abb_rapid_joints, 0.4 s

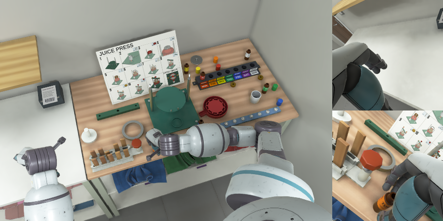R joints 4 51 -14 128 14 -91 72, 491 -391 54, 0 -1 -100, 78 -62 0, 45, tips 21 25 153, 34 91 154, 9 91 154. L joints 69 13 -48 85 27 -94 45, 808 -34 290, 0 0 -100, -100 0 0, 119, tips 21 13 152, 30 -130 154, 6 -130 154. Torso joints 569. Base. Camera 157 163 1406, 23 -48 -84, -91 -41 -1
T_ROB_R: MoveAbsJ [4.0,51.5,-14.2,127.7,13.5,-90.8,72.1], vmax, fine, tool0;
T_ROB_R: g_MoveTo 45.1;
T_ROB_R: Set_thumb [20.8,25.2,153.2];
T_ROB_R: Set_index [33.6,90.6,154.3];
T_ROB_R: Set_middle [9.0,90.9,154.4];
T_ROB_L: MoveAbsJ [68.8,12.6,-48.2,85.5,26.7,-93.8,45.2], vmax, fine, tool0;
T_ROB_L: g_MoveTo 119.0;
T_ROB_L: Set_thumb [21.4,13.5,152.0];
T_ROB_L: Set_index [29.9,-129.6,153.6];
T_ROB_L: Set_middle [5.8,-130.1,154.5];
Set_torso [568.8];
Set_base [0.0,0.0,0.0];

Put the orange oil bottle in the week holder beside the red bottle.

T_ROB_R: MoveAbsJ [3.7,51.3,-14.3,127.4,13.1,-90.4,72.2], vmax, fine, tool0;
T_ROB_R: g_MoveTo 36.6;
T_ROB_R: Set_thumb [20.9,32.2,153.2];
T_ROB_R: Set_index [33.6,86.6,154.3];
T_ROB_R: Set_middle [9.0,85.9,154.4];
T_ROB_L: Set_thumb [21.3,13.5,151.9];
Set_base [0.0,0.1,0.0];
